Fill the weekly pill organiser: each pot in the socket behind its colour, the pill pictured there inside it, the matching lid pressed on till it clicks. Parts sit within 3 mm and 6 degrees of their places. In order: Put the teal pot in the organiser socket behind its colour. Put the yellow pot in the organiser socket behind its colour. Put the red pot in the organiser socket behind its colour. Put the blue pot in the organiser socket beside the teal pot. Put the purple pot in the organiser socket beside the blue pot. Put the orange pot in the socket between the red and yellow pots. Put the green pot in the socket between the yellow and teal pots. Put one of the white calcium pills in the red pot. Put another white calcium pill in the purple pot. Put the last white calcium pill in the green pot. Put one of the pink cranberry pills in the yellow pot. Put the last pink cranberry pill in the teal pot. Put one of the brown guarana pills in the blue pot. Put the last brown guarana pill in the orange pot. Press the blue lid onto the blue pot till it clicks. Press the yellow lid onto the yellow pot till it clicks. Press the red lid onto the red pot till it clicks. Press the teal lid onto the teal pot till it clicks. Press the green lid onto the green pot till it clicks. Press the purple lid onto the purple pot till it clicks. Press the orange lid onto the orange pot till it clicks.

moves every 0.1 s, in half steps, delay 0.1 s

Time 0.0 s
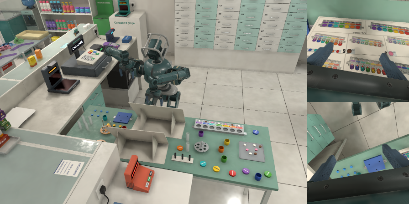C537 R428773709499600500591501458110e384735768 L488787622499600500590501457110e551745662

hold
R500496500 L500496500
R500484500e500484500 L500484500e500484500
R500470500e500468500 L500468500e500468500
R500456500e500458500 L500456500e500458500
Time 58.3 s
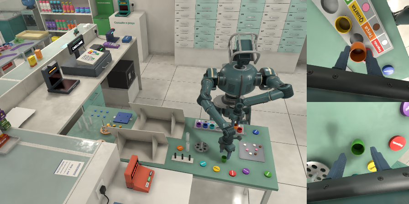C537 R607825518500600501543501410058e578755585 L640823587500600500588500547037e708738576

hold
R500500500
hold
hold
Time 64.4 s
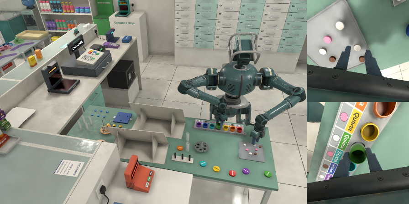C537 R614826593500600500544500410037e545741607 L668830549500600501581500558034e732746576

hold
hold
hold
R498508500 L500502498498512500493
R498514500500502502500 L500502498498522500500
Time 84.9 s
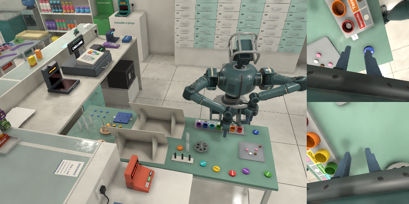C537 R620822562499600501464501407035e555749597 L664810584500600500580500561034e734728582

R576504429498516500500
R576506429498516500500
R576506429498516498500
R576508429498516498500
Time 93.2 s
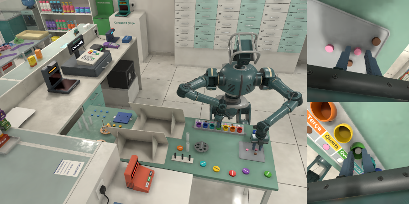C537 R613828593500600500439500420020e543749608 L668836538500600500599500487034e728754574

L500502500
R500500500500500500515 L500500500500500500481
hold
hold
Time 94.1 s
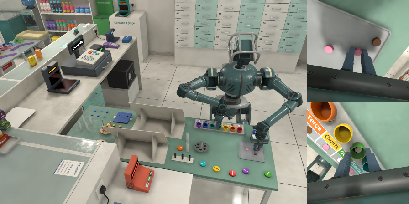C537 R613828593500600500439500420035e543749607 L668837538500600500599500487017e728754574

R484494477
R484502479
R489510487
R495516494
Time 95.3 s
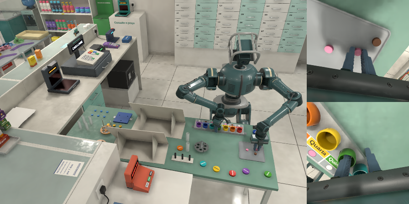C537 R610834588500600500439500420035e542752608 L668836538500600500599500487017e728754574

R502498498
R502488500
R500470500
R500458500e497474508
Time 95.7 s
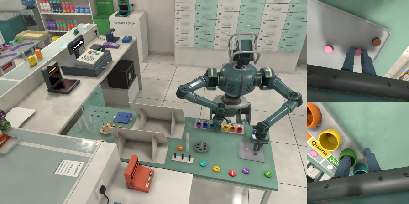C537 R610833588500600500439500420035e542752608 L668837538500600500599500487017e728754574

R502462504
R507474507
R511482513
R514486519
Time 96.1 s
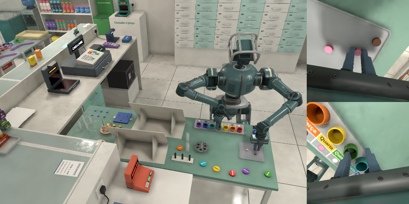C537 R611825589500600500439500420035e542748609 L668837538500600500599500487017e728754574

R511492515
hold
hold
hold
R492492475500490500500
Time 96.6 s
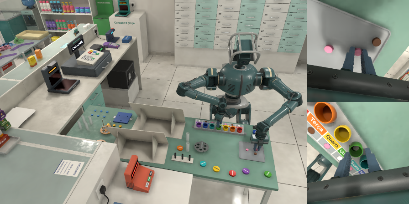C537 R613824592500600500439500420035e543747608 L668837538500600500599500487017e728754574

R483484447500478498500 L500496500
R477486422500470498500 L498482500
R472492410500464500500e507496493 L496466504500498500500
R471496404500462500500e513494487 L482450524500490500500
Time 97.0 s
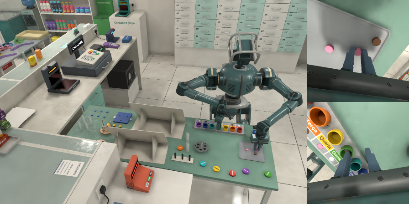C537 R610821582500600500451500413035e542747609 L668835538500600500599500487017e728754574

R471496404498462500500 L464440545500484500500
R469496404498462500500 L446450565500482500500
R469496406498462500500 L437468576500482500500
R472498408498462500500 L433484582502482502500e460474500
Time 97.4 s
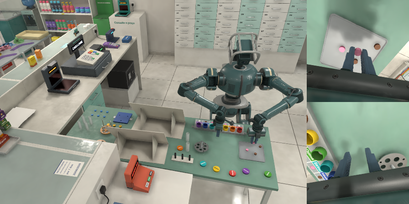C537 R604821562500600501476501403035e545747606 L661824547500600500600500496017e727746575

R477498418498466500500 L433490584502482502500
R485498449498480500500 L433494584500482500500
L431498585500482500500
L431500585500482502500
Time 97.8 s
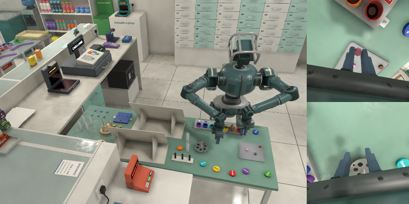C537 R599820546500600500498500400035e550749601 L647822565500600500600500510017e717742574

L431502585500482502500
L435504582500482500500
L439508576502482500500
L455518556502486502500
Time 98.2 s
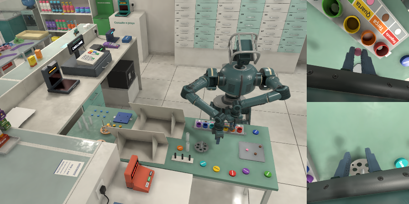C537 R599820546500600500498500400035e550749601 L633822582500600499597500523017e703740576

R500500500 L471526537500492502500
L487520517500496500500
hold
hold
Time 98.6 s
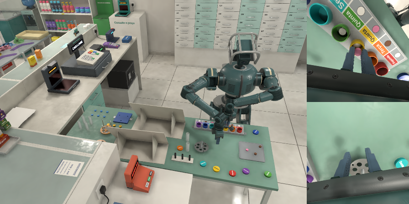C537 R599820546500600500498500400035e550749601 L626826591500600500595500530017e694743577

hold
hold
L498506500
L496512500
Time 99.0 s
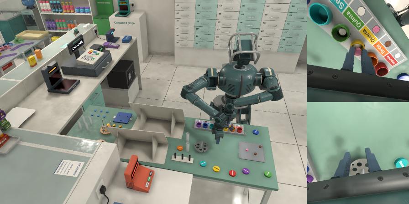C537 R599820546500600500498500400035e550749601 L626826591500600500595500530017e694743577

L498510500
L500504498500500500503
hold
L500500500500500500515
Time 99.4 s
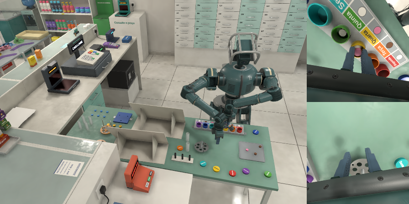C537 R599820546500600500498500400035e550749601 L626828591500600500595500530017e693744577

hold
hold
hold
hold
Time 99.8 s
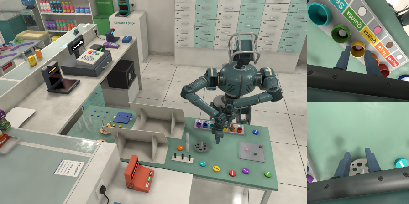C537 R599820546500600500498500400035e550749601 L626828591500600500595500530034e693744577

hold
L485494493500492500520e488492505
L473492486500482500500
L467496485500476500500
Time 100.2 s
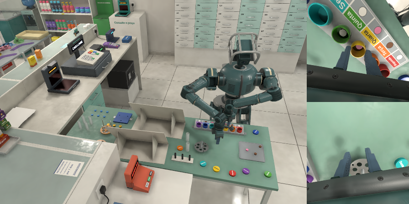C537 R599820546500600500498500400035e550749601 L625828591500600500595500532037e692743577

L469504487500478500500
L481510492500486500500
L494516497
L500524500
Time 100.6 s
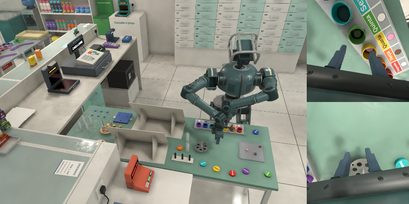C537 R599820546500600500498500400035e550749601 L619828588500600500589500545054e687745579

L500530500
L500526500
L500518500
L500510498
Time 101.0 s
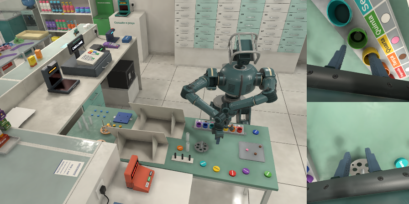C537 R599820546500600500498500400035e550749601 L619833588500600500589500545054e686748579

L498504496
L497504494
L497502494
L497498494
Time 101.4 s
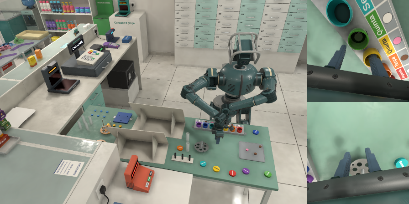C537 R599820546500600500498500400035e550749601 L618834588500600500589499545054e686748579

L500490496
L500472500
L502458500
L502460502
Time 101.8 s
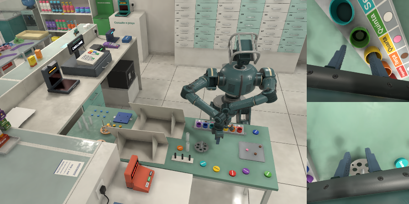C537 R599820546500600500498500400035e550749601 L618832587500600500589500545054e686747579

L508472503
L515480509
L521486510
L515492509
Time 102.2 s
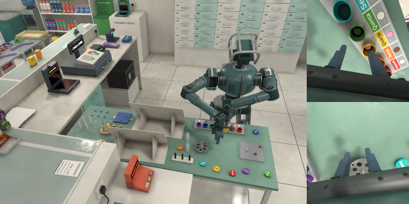C537 R599820546500600500498500400035e550749601 L620825588500600500589500545054e689743578

L506498503
hold
hold
hold
R530502495 L518492502500498500500
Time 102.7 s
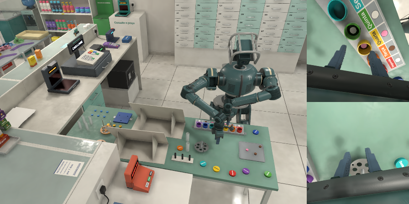C537 R599820546500600500498500400035e550749601 L622824589500600500589500545054e691742578

R561504490 L539484507500494502480
R587506486 L563484512500490502500
R599506485 L578490515500486500500e564466496
R603508485 L586494518500484498500
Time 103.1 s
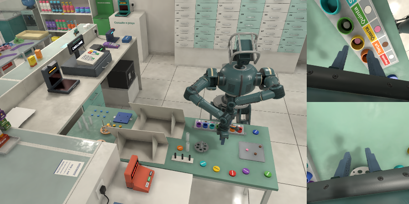C537 R607821545500600500498500400035e557749596 L627822590499600500588501548044e698738577

R603508485e583502458 L586494518500486500500
R603510485 L580496517502488500500
R603512485 L570496514502488500500
R599518487500498500500 L541498508
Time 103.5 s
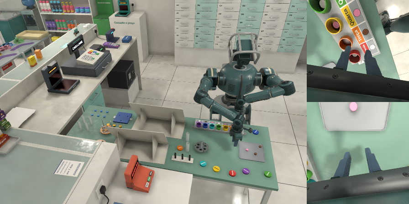C537 R632823541500600500498500400035e574750587 L647821594499600500582501558034e713733577

R591522488
R567528490498500500500 L500500500500500498500
R544532494
R520522496
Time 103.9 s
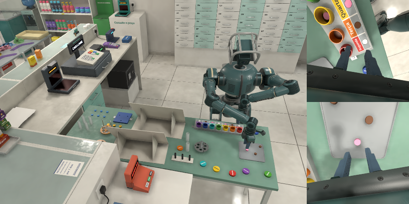C537 R651827539500600501499501400035e592755582 L653820595499600500580500560034e717732577

hold
hold
hold
hold
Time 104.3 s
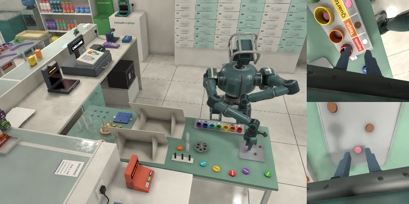C537 R654830539500600500499500400035e594757582 L652820595500600500580500560034e717732578

R500510500
R500520500
R500526502
R500524500
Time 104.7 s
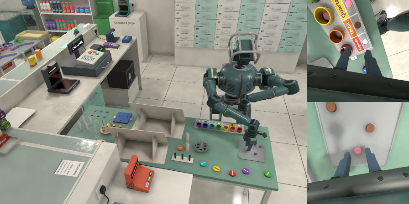C537 R653831539500600500499500400035e594758582 L652820595500600500580500560034e717732578

R500520500
R500512500
R500506500
R500502500
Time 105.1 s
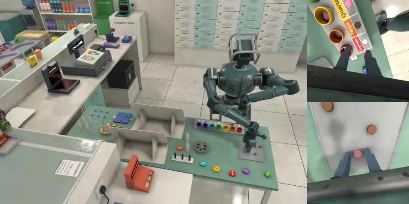C537 R653836539500600500499500400035e595760582 L652820595500600500580500560034e717732578

hold
R500500500500500500480
R500500500
hold
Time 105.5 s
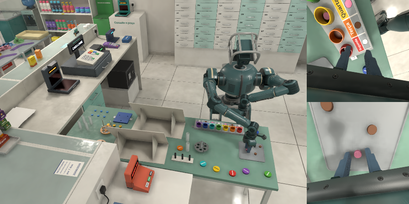C537 R653837539500600500499500400030e595760582 L652820595500600500580500560034e717732578

hold
hold
hold
R500500500500500500497
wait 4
R498486500
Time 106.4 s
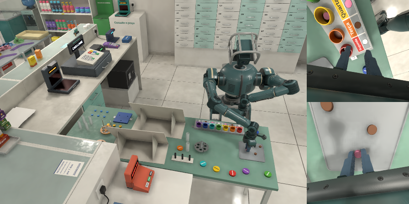C537 R653837539500600500499500400017e595760582 L652820595500600500580500560034e717732578

R494470505500498500500
R471454517500492500500
R445450533500488500500
R424456545500484500500
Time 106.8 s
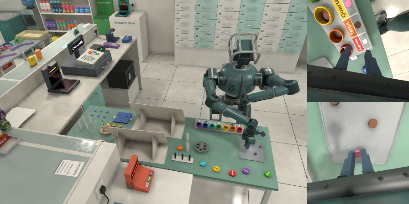C537 R649830541500600500503500400017e591757582 L652820595500600500580500560034e717732578

R414468552502484500500e404462529
R409478554502484500500
R407482557502484500500
R405486557502482500500
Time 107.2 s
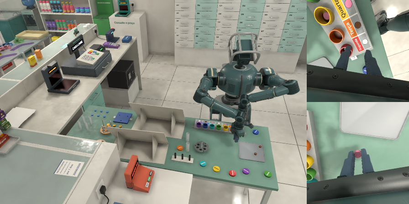C537 R631823551500600499514499401017e571749588 L652820595500600500580500560034e717732578

R405488557502482500500 L501500494
R407492559502484500500 L505502469
R407494557502484502500 L511504439
R407494557502482502500 L516506414
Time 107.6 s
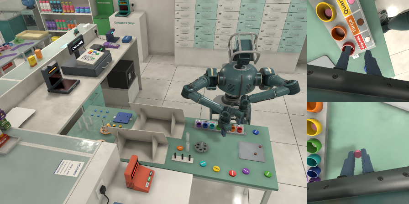C537 R611820563501600499526499403017e551747600 L653820591500600500580500560034e719732577

R409494554502482500500e429498583 L519506400
R414496552502484500500 L519506396
R426496545502488500500 L519508396500500498500
R454498528502492500500 L519508394e506520495
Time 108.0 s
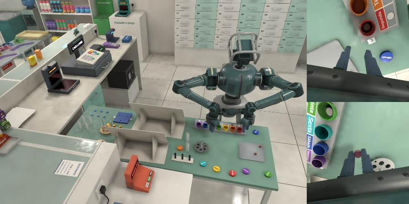C537 R592819574500600500538500407017e536747618 L656822570499600500580500560034e725737577

L519510394e497520494
L519510394
L519514396
L517516400
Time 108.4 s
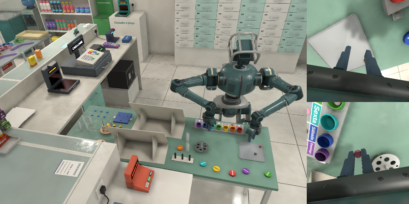C537 R589819576500600500540500408017e532748624 L660824547500600501580500560034e725742575

L516520408
L512528431
L506532455
L502522478
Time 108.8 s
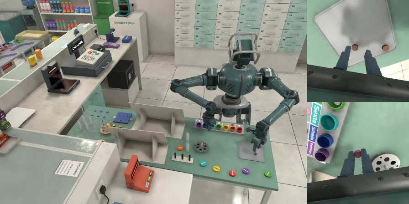C537 R589819576500600500540500408017e532748624 L663829530499600501580500560034e721750573

hold
hold
hold
L498510500500498500500
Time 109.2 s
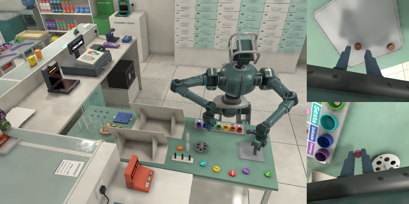C537 R589819576500600500540500408017e532748624 L663830529499600500580500560034e720752573

L498520502
L498524502
L498522502500500498500
L498518500
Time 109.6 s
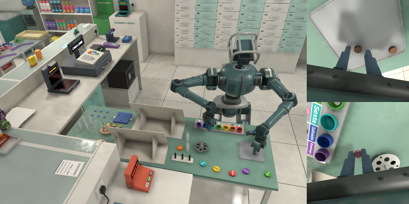C537 R589819576500600500540500408017e532748624 L663834529500600500579500561034e719754573

L500514500
hold
hold
hold
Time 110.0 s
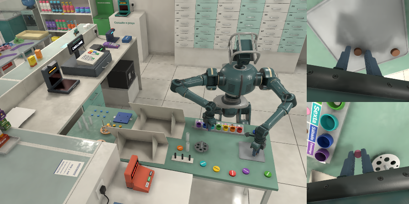C537 R589819576500600500540500408017e532748624 L663836529500600500579500561034e718756573

L498500500500500500481
hold
hold
hold
hold
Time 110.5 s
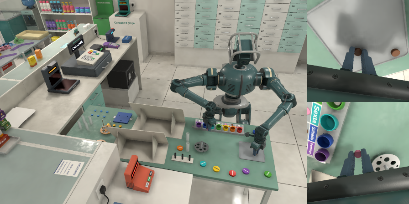C537 R589819576500600500540500408017e532748624 L663836529500600500579500561018e718756573

hold
L500500500500500500497
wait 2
R517504529 L500486502
R535508559 L503468506
R547512580 L510444519
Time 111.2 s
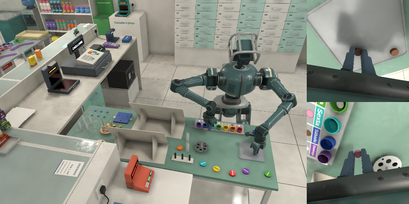C537 R591820580500600500540500408017e532749624 L663835529500600500579500561017e718755573

R550518582 L518428539e543444510
R540528567 L523424556e554434517
R526532542 L528428566e558436523
R512522519 L531432574
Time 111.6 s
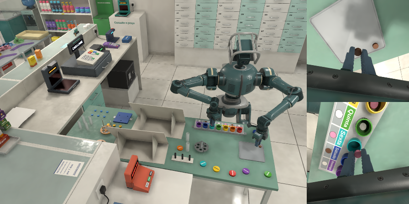C537 R600824595500600500540500408017e532750623 L667820538500600500579500561017e726745575

R503508506 L531436578
L533438579
R500500500 L533440579
L533440579502500502500
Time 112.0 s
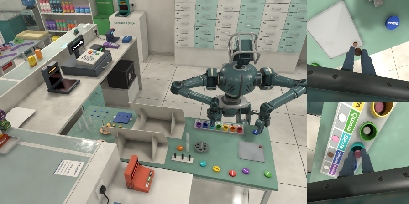C537 R601826596500600500540500408017e532751622 L673808553500600500579500561017e739734581

L533442581e552462543
R500500500 L534444583
L534444583
L536444583
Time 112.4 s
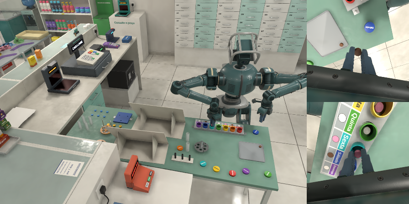C537 R601826596500600500540500408017e532751622 L681795572499600500579501561017e751726590

L535446581
L531450578e539480549
L526456566e532482543
L518474541
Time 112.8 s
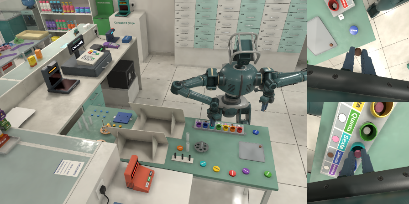C537 R601826596500600500540500408017e532751622 L688784589500600500580500561017e761722600

hold
hold
hold
R500506502
